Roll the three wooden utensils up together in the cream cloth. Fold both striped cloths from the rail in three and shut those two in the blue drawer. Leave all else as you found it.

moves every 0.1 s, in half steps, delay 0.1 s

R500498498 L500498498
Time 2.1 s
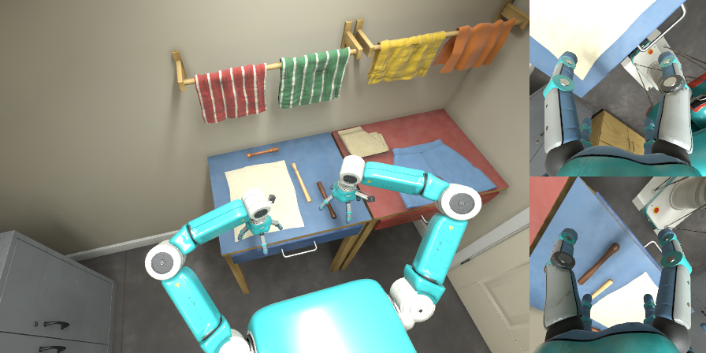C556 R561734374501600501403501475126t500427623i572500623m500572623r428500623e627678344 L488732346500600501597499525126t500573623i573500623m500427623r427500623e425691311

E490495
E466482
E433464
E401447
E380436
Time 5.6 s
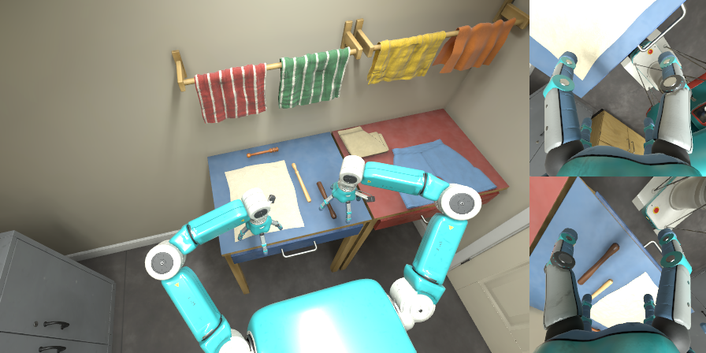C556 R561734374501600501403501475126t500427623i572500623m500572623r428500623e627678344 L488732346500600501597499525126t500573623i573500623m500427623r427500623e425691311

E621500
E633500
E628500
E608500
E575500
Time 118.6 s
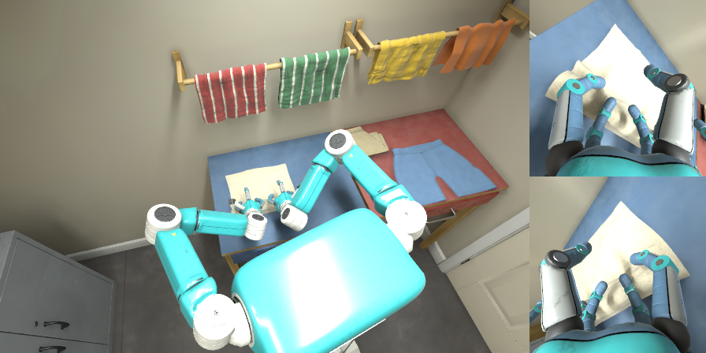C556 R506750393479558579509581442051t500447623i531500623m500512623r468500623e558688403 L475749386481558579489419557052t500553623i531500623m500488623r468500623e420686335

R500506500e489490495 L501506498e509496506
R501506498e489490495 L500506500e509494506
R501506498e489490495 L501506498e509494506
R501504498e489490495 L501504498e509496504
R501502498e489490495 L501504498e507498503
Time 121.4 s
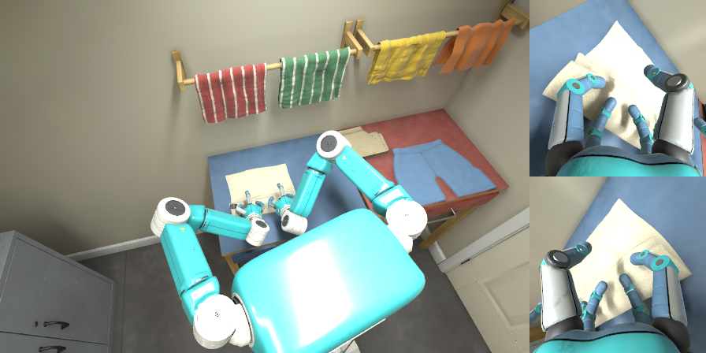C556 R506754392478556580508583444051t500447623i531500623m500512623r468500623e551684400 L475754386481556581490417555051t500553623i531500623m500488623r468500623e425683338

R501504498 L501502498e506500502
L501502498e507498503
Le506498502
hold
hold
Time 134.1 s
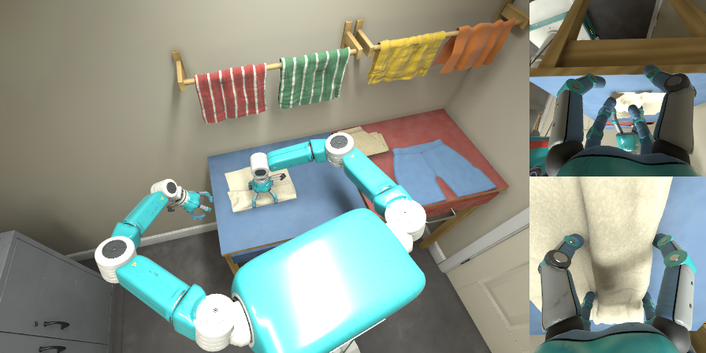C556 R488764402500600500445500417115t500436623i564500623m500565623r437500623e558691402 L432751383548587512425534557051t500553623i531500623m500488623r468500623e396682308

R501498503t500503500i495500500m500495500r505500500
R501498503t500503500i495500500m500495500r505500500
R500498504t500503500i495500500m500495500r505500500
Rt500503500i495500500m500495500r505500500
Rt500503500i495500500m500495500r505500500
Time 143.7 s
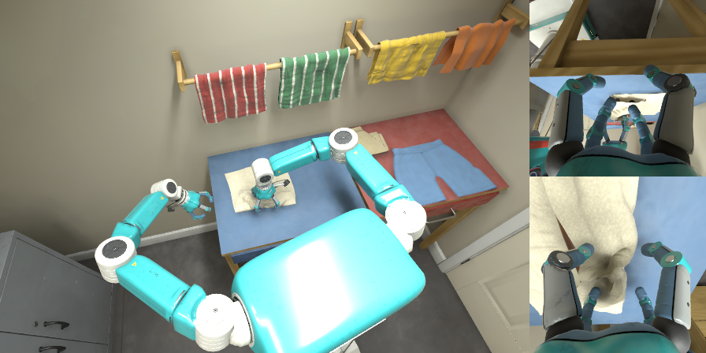C556 R491758391500600499445499416085t500451623i549500623m500549623r451500623e560687404 L431751383548587512425534557051t500553623i531500623m500488623r468500623e396682308

hold
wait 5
R501492498
R501486498
R501480498
R502476496
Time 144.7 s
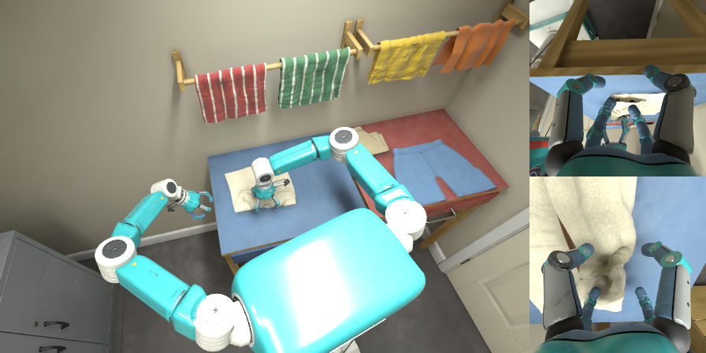C556 R491756390500600499445499416085t500451623i549500623m500549623r451500623e561686404 L431751383548587512425534557051t500553623i531500623m500488623r468500623e396682308

R502474496
R501472498
R501472498
R501474498
R501478498
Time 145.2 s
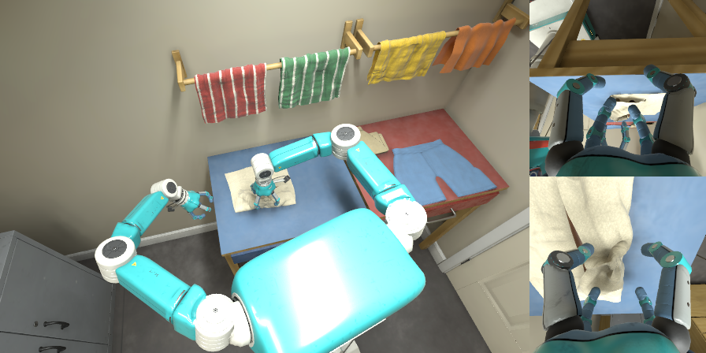C556 R491749390500600500445500416085t500451623i549500623m500549623r451500623e561683404 L431751383548587512425534557051t500553623i531500623m500488623r468500623e396682308

R501484498
hold
hold
hold
R502496501500496500500 L503494499500502504500
R506494502500492500500 L502490501500506511500
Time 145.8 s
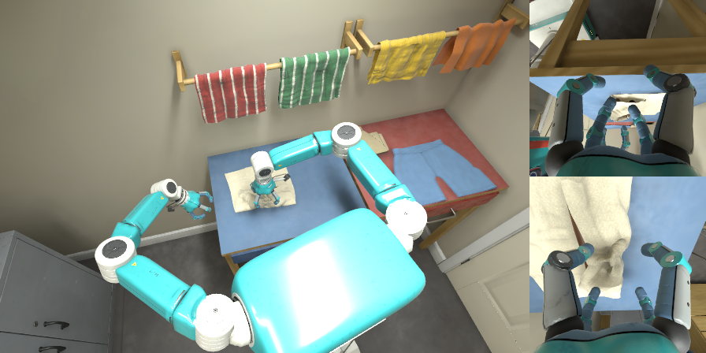C556 R491747390500600499445499416085t500451623i549500623m500549623r451500623e561681405 L431751383548587512425534557051t500553623i531500623m500488623r468500623e396682308

R510492506500488500500 L505484504498510516500
R513494510502486501500 L509482506498514521500
R515494510500482500500 L512482507499516523500
R518494514500480500500 L513484510498518525500
R519494516500480500500 L517484511498520527500
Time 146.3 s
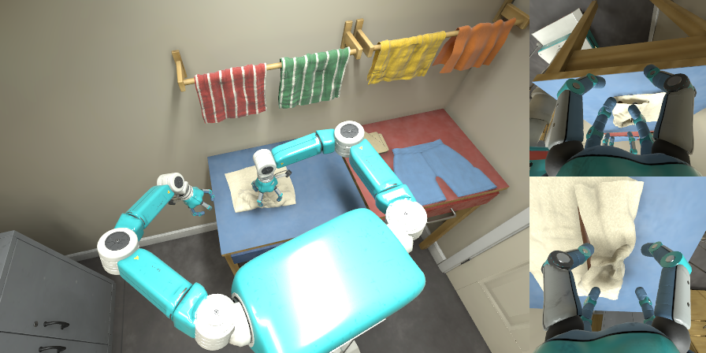C556 R494746392500600500455500411085t500451623i549500623m500549623r451500623e564681406 L433749384535593507427523564051t500553623i531500623m500488623r468500623e399676313

R521496517500480500500 L521486513499518530500
R523496518500478500500 L523488513499518530500e537468541
R523496518500478500500 L524490514498518527500
R524498521500478500500 L526492517498520525500
R525498523500478500500 L526496517499522523500
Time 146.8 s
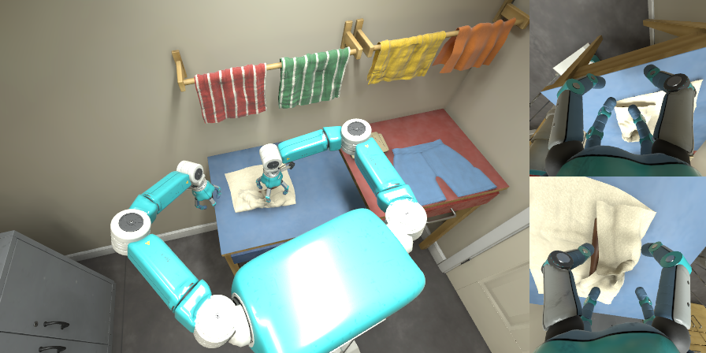C556 R499746398500600500474500404085t500451623i549500623m500549623r451500623e570680407 L437746388511599501435506576051t500553623i531500623m500488623r468500623e408669323

R526500526500474500500 L527498518500526515500
R526500526500470500500 L532500522500530504500
R529504529500470500500 L536502523500532500500
R531506530500470500500 L540504525500534500500
R531508530499470502500 L541504525501532498500
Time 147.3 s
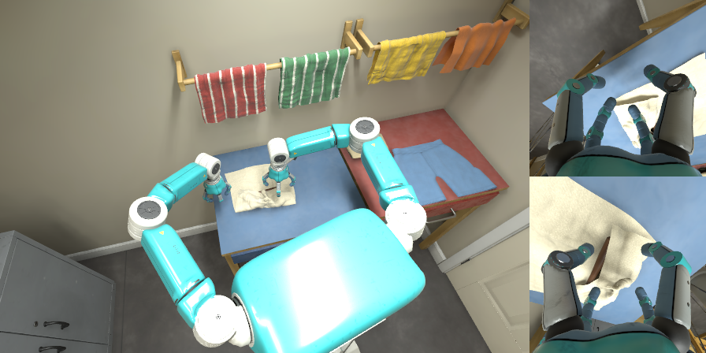C556 R506747405500600500499500400085t500451623i549500623m500549623r451500623e577680409 L445746393500600500456500590051t500553623i531500623m500488623r468500623e417669331

R527506528499474502500 L538504524501526498500
R521504522500480500500 L529504518500520500500
R516502515500486500500 L523502513500516500500
R510502508502492501500 L512500507
R504498502
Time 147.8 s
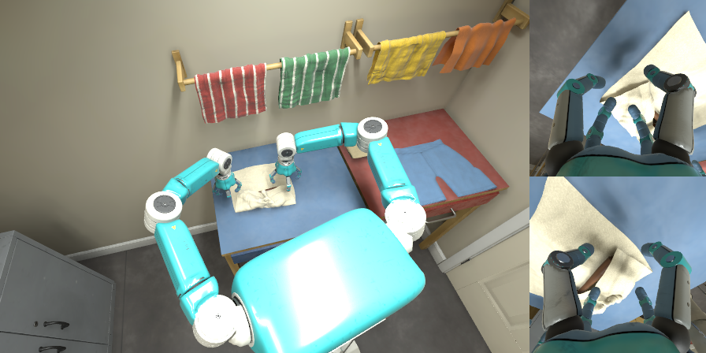C556 R513749412500600499520499402085t500451623i549500623m500549623r451500623e584682410 L454748399500600500478500598051t500553623i531500623m500488623r468500623e424673337

hold
hold
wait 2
Rt500499500i503500500m500501500r497500500
Rt500493501i515500500m500507501r489500500
Rt500485501i528500496m500515501r469500496
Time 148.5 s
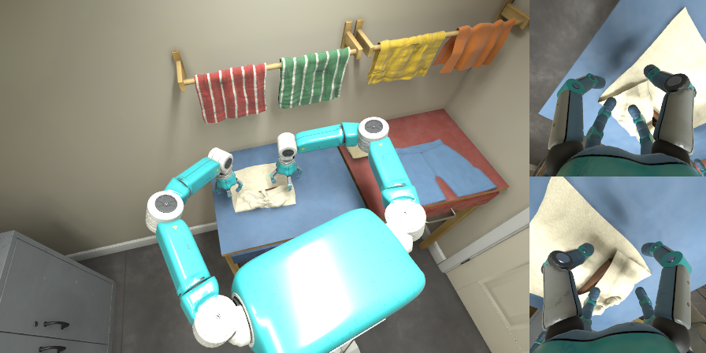C556 R513749412500600500521500402086t500450623i551500623m500550623r449500623e584682410 L454748400500600500479500598051t500553623i531500623m500488623r468500623e425673337

Rt500481500i535500491m500520500r464500491
Rt500484499i528500490m500517499r469500488
Ri519500490r481500489
Ri510500493r489500492
Ri507500494r494500495
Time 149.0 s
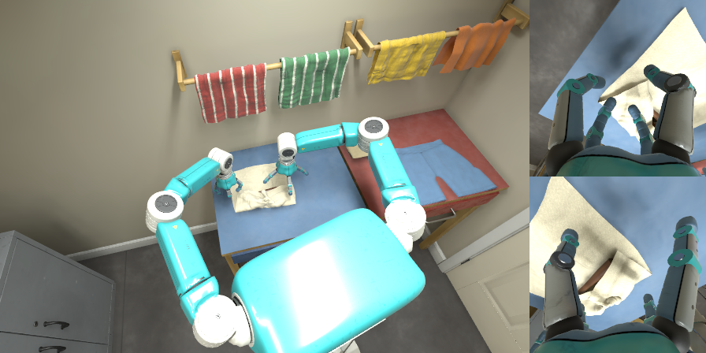C556 R513749412500600500521500402126t500428623i590500613m500573623r408500612e584682410 L454748400500600500479500598051t500553623i531500623m500488623r468500623e425673337

hold
Lt500487500i553500494m500473500r448500494
Lt500495500i564500486m500465500r436500486
Lt500506500m500460500
Lt500520500m500466499
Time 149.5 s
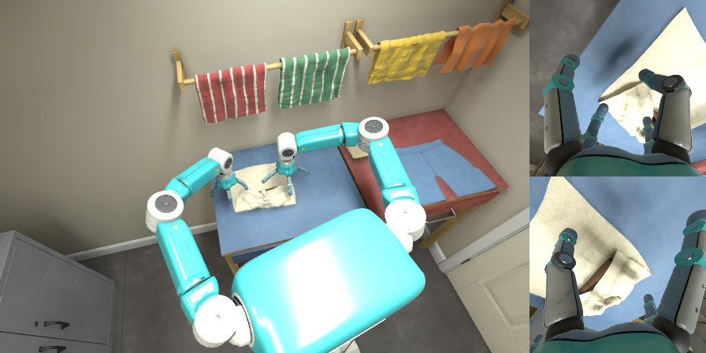C556 R513749412500600500521500402126t500427623i596500609m500573623r404500609e584682410 L454748400500600500479500598068t500546623i580500620m500464624r419500619e425673337

Lt500525499i510500493m500472499
Lt500517499r497500497
Lt500507500m500489499
Lt500502500m500493499
Lt500502500
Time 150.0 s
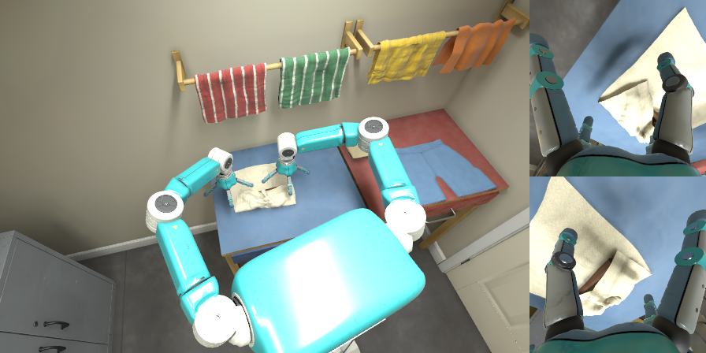C556 R513749412500600500521500402126t500427623i596500608m500573623r404500609e584682410 L454748400500600500479500598126t500572623i596500608m500430623r406500611e425673337

Lr498500498
Rt500496498i495500504m500501499r505500504 Lt500499500r498500498
Rm500494502 Lt500499500
Ri495500504r505500504 Lr498500498
Ri495500504m500494502r505500504 Lr498500498
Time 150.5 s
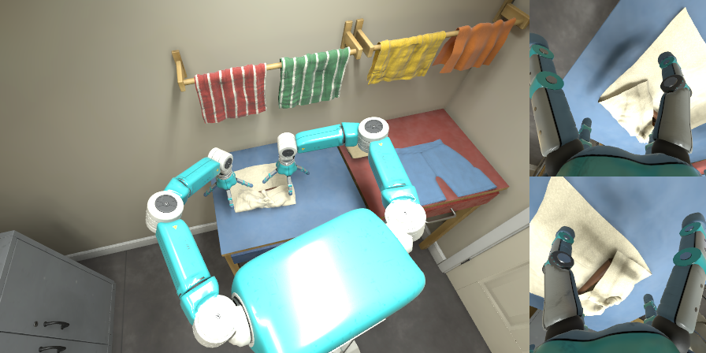C556 R513749412500600500521500402126t500424622i592500611m500571624r408500612e584682410 L454748400500600500479500598126t500573623i596500608m500427623r408500612e425673337

Ri495500504m500494502r505500504
Ri495500504m500494502r505500504 Lr495500496
Ri495500504m500494502r506500504
Ri494500503m500494502r506500504
Ri494500503m500494502r506500503
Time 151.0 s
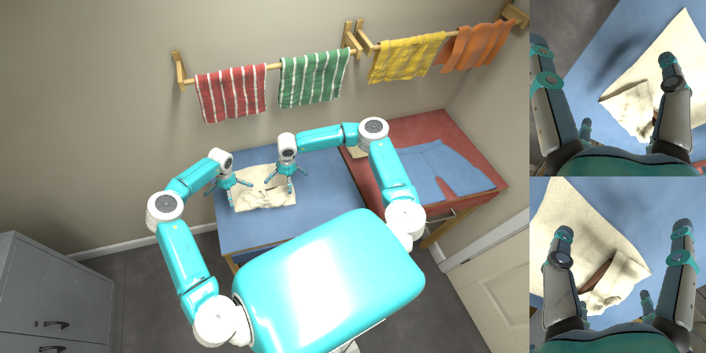C556 R513749412500600500521500402125t500423621i586500617m500562627r415500617e584682410 L454748400500600500479500598126t500573623i596500608m500427623r406500610e425673337

Ri494500503m500494501r506500503
Ri494500503m500494501r506500503
Ri494500503m500494501r506500503
Rt500499499i494500503m500494501r506500503
Ri494500503m500494501r506500503 Lt500500499i494500505m500501500r503500502
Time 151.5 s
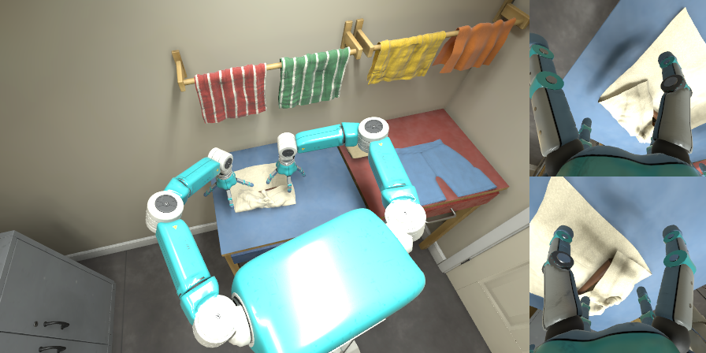C556 R513749412500600500521500402117t500423621i577500621m500554628r424500622e584682410 L454748400500600500479500598126t500573623i596500608m500427623r404500609e425673337

Rt500500499i494500502m500494501r506500502 Li491500507m500510503r509500507
Rt500502501i494500502m500494501r506500502 Li491500507m500510504r509500507
Rt500503501i494500502m500494500r506500502 Lt500497500i491500506m500511503r509500506
Rt500504501i494500502m500494500r506500502 Lt500496501i491500506m500511503r509500506
Rt500503501i494500502m500494500r506500502 Lt500496501i490500506m500511502r510500505
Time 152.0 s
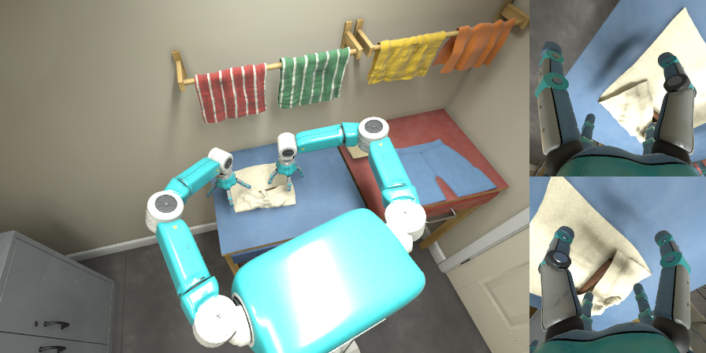C556 R513749412500600500521500402107t500425621i568500625m500545629r432500625e584682410 L454748400500600500479500598120t500571622i586500617m500438626r418500619e425673337

Rt500504501i494500502m500494500r506500502 Lt500496501i490500505m500511502r510500505
Rt500504502i494500502m500494500r506500502 Li490500505m500511501r510500505
Rt500504501i494500501m500494500r506500501 Lt500497501i490500504m500511501r510500504
Rt500503501i494500501m500494500r506500501 Li490500504m500511500r509500503
Ri494500501m500494499r506500501 Lt500498500i490500504m500511500r501500501
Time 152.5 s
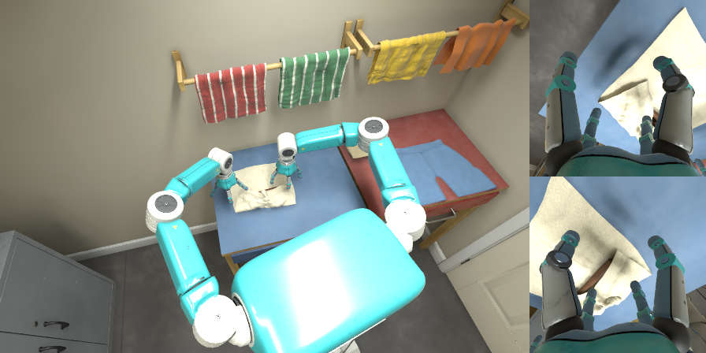C556 R513749412500600500521500402093t500431623i559500627m500537629r441500627e584682410 L454748400500600500479500598099t500566624i571500624m500453629r433500627e425673337

Rt500502500i494500501m500494499r506500501 Lt500498500i489500503m500511500
Ri494500501m500494499r506500501 Lt500498500i489500503m500511499r496500499
Rt500502500i494500501m500494499r506500501 L503496499502500501500t500497500i490500502m500511499r496500498
R500498500504500500500t500504500i494500501m500494499r505500500 L504496500506500502500t500496500i491500501m500510498r497500499
R499498502510500502500t500504501i495500500m500494499r504500500 L504498502510500502500t500496500i493500501m500510498r501500500
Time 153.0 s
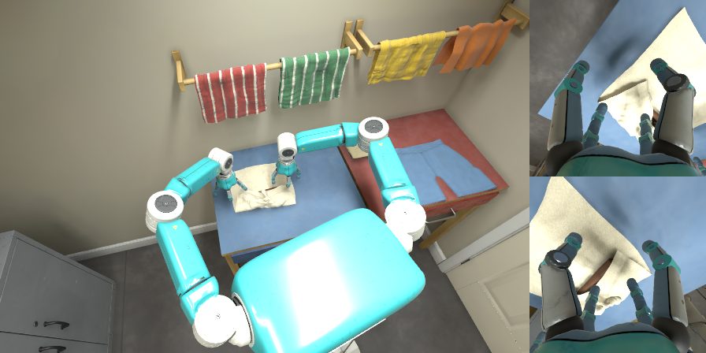C556 R513749412500600500521500402081t500434624i551500628m500529628r449500629e584682410 L455748400500600501478499598079t500562624i556500628m500469628r434500627e425673337

R497498501516500504500t500505500m500494498r503500500 L506498502514500503500t500495499i494500500m500510497r504500501
R497498501517500505500t500505500i498500500m500494498r503500500e500488500 L510498502518500503500t500494500i495500500m500509498r503500501
R497498501519498506500t500504500i498500500m500494498 L514496502522500505500t500495499i496500500m500508498r504500501
R496498500521498506500t500505500i498500500m500494498 L512498503522498505500i496500500m500507498r504500501
R494498500523500507500t500505499m500494498r502500500 L512498503522498505500i496500500m500507498r503500501
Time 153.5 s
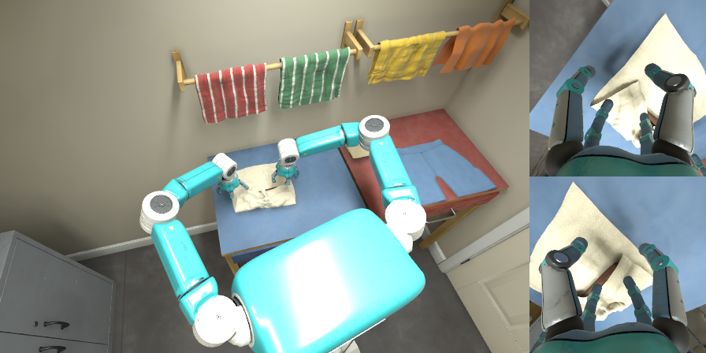C556 R512749413495599515522516404066t500441624i547500629m500520626r453500629e585679410 L457748401497599516479483596058t500554623i548500629m500482625r437500628e423670336

R494500498524500505500t500505499i498500500m500495498 L514500503522498505500t500499500r503500500
R494500498522500505500m500495499 L514500502522500505500i497500499r502500500
R494500498521500506500m500496499 L515500500522500505500r502500500
R494502498521500506500m500497499 L514500502522498505500i498500499r504500500
R495502496522500505500r501500500 L516500502522498505500i497500499
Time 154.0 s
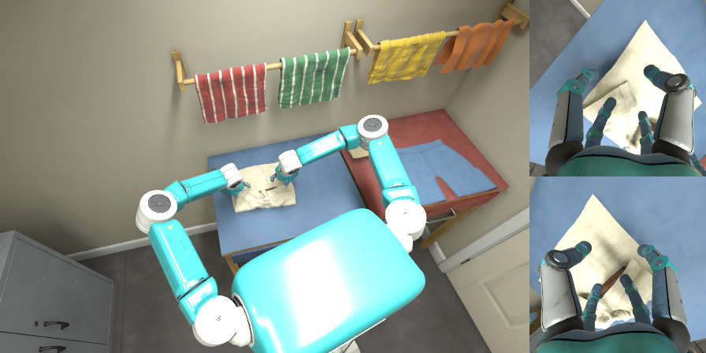C556 R510750414490593535520536409053t500447623i545500628m500513624r455500629e584679410 L460749402492593536479464591051t500553623i543500628m500488623r442500629e422667335

R495502496522500505500 L517500500522500505500i496500499r504500500e510494506
R493504495522500505500 L518502499521500506500r505500500e510496506
R490506492521500506500 L522504500521500506500i496500499r505500500
R491508490522500505500 L524510499522500505500r505500500
R489508491522500505500 L524510499524500505500i497500499r505500500
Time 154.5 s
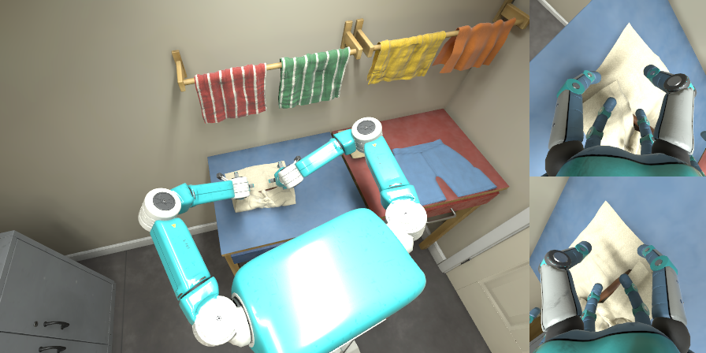C556 R508751413485584552518554418052t500447623i545500628m500512623r455500629e580681409 L465750403488584553481445582051t500553623i539500627m500488623r449500629e424667336

R489510489524500505500 L524510499524498505500i497500499r504500500
R491512490524500505500 L520510497521498506500i497500499r504500500
R495512491519500506500 L514510497519500506500i497500499
R498510495514500503500 L509510495514500503500i497500499r503500499
R500510496508500501500 L505508498508500501500i498500499
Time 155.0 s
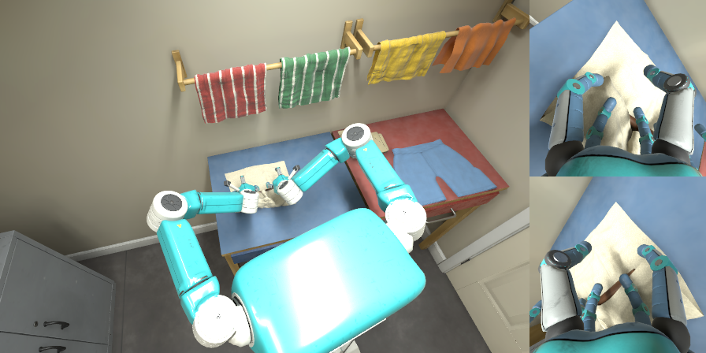C556 R505755411481572567515570430052t500447623i545500628m500512623r455500629e573686408 L470754403484571568483430569051t500553623i535500625m500488623r454500629e426674338

R501508498 L503508497504500502500i498500498r502500499
R501508498 L502508496i498500499r503500499
R501508498 L501506498i499500499r504500499
R501506498 L499504497r504500499
R501504498 L499504497r504500499
